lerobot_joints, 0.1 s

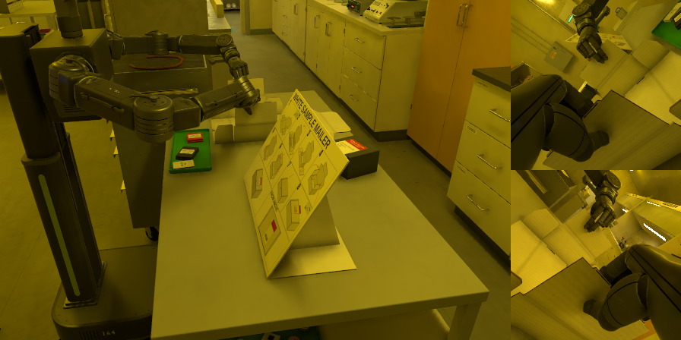R joints 78 46 -82 89 127 -40 -65, 574 -79 121, 24 38 -89, 9 91 41, 0, tips 11 32 102, 19 40 104, 5 42 105, -8 36 47, -18 35 43. L joints 73 55 -74 81 136 -56 -80, 577 191 122, 22 -39 -89, -7 91 -41, 0, tips 11 -31 103, 20 -39 104, 5 -41 105, -8 -35 47, -18 -35 43. Torso joints 695. Base. Camera 404 -1365 621, 12 86 -49, 99 -15 -2
{"right_j1.pos": 78.2, "right_j2.pos": 46.3, "right_j3.pos": -82.2, "right_j4.pos": 89.3, "right_j5.pos": 127.5, "right_j6.pos": -40.2, "right_j7.pos": -65.5, "right_grip.pos": 0, "right_thumb_x.pos": 11.2, "right_thumb_y.pos": 32.4, "right_thumb_z.pos": 102.2, "right_index_x.pos": 19.3, "right_index_y.pos": 40.4, "right_index_z.pos": 104.3, "right_middle_x.pos": 4.9, "right_middle_y.pos": 42.3, "right_middle_z.pos": 105.0, "right_ring_x.pos": -8.5, "right_ring_y.pos": 35.7, "right_ring_z.pos": 46.8, "right_little_x.pos": -18.2, "right_little_y.pos": 34.9, "right_little_z.pos": 42.6, "left_j1.pos": 73.2, "left_j2.pos": 54.8, "left_j3.pos": -73.8, "left_j4.pos": 81.0, "left_j5.pos": 135.6, "left_j6.pos": -56.3, "left_j7.pos": -80.0, "left_grip.pos": 0, "left_thumb_x.pos": 10.9, "left_thumb_y.pos": -30.8, "left_thumb_z.pos": 102.7, "left_index_x.pos": 19.7, "left_index_y.pos": -38.7, "left_index_z.pos": 104.3, "left_middle_x.pos": 4.9, "left_middle_y.pos": -40.8, "left_middle_z.pos": 104.5, "left_ring_x.pos": -8.2, "left_ring_y.pos": -35.1, "left_ring_z.pos": 47.4, "left_little_x.pos": -18.2, "left_little_y.pos": -34.8, "left_little_z.pos": 42.8, "t1.pos": 695.1, "forward.pos": 0.0, "left.pos": 0.0, "turn_left.pos": 0.0}

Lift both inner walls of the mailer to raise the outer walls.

{"right_j1.pos": 86.6, "right_j2.pos": 42.9, "right_j3.pos": -89.7, "right_j4.pos": 90.3, "right_j5.pos": 118.2, "right_j6.pos": -40.9, "right_j7.pos": -51.8, "right_grip.pos": 0, "right_thumb_x.pos": 18.8, "right_thumb_y.pos": 66.1, "right_thumb_z.pos": 81.3, "right_index_x.pos": 14.5, "right_index_y.pos": 24.1, "right_index_z.pos": 95.1, "right_middle_x.pos": 3.2, "right_middle_y.pos": 21.2, "right_middle_z.pos": 88.9, "right_ring_x.pos": -9.0, "right_ring_y.pos": 35.2, "right_ring_z.pos": 47.4, "right_little_x.pos": -17.9, "right_little_y.pos": 34.9, "right_little_z.pos": 42.5, "left_j1.pos": 79.5, "left_j2.pos": 53.3, "left_j3.pos": -79.1, "left_j4.pos": 84.8, "left_j5.pos": 125.5, "left_j6.pos": -55.0, "left_j7.pos": -68.3, "left_grip.pos": 0, "left_thumb_x.pos": 19.1, "left_thumb_y.pos": -67.5, "left_thumb_z.pos": 79.8, "left_index_x.pos": 12.0, "left_index_y.pos": -19.6, "left_index_z.pos": 92.5, "left_middle_x.pos": 3.2, "left_middle_y.pos": -22.4, "left_middle_z.pos": 90.7, "left_ring_x.pos": -8.3, "left_ring_y.pos": -35.2, "left_ring_z.pos": 47.3, "left_little_x.pos": -17.9, "left_little_y.pos": -34.8, "left_little_z.pos": 42.6, "t1.pos": 695.0, "forward.pos": 0.1, "left.pos": 0.0, "turn_left.pos": 0.0}
